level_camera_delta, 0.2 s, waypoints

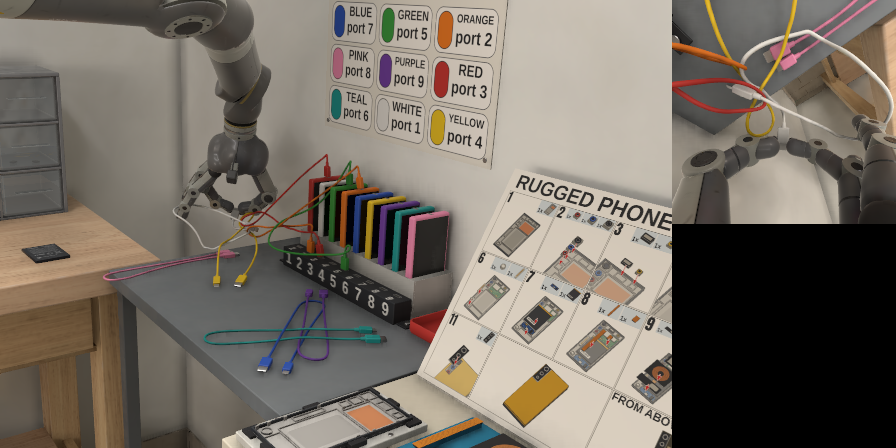R -182 408 1431, -9 94 34, -99 -11 3, 7, tips 0 -17 159, 30 96 175, 0 13 161, -30 101 174. Base. Camera 473, 1 29 96, 100 -4 0

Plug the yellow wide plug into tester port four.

R500500493497488500493t500506497i500500501m500491495r500496501 B500500500
